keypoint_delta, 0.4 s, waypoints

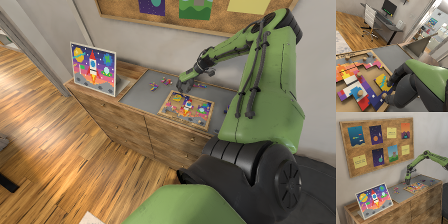R 97 494 545, -1 100 -4, -100 -1 2, 18, tips 15 30 125, 24 63 126, 6 63 125, -10 40 66. Base. Head -40 52. Camera 558, 0 79 62, 100 0 0

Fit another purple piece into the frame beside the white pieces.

R559500561495500478497501518t500500500i500500500m500500500r500500500 B500500500
